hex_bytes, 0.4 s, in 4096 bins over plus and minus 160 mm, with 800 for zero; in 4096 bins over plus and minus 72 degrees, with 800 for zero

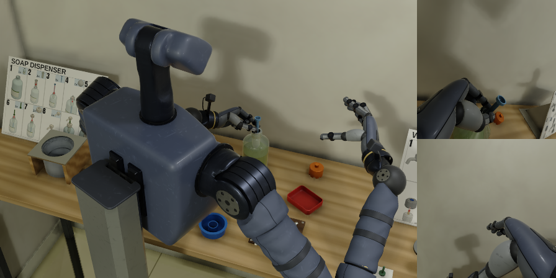R 318 856 1104, -72 18 67, 57 -40 72, 96, tips 15 -12 123, 21 106 124, 4 106 125, -13 107 122, -28 104 102. L 148 1155 1450, 87 35 -36, -37 -2 -93, 0, tips 16 -35 125, 16 -55 126, 6 -45 63, -10 -43 56, -22 -42 51. Base. Camera 2201, 0 64 77, 100 1 0

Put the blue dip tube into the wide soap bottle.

800800800800800800000800800800800800800800800800800800800800800800800800800800800800BDE7EF97A83F7E264D849800800829804806812800800800800800800
